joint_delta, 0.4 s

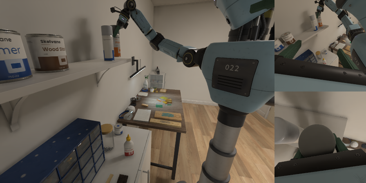R joints 0 103 45 76 -91 105 10, 346 -631 784, 50 -16 -85, -32 -95 -1, 65. L joints 75 31 -13 128 -73 76 -10, 275 67 826, 10 -97 -22, -90 1 -43, 110. Torso joints 551. Camera 656 234 708, -46 -82 -34, -87 49 -1

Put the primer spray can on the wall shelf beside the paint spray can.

R502495499509497499504490 L499501501500501500500500
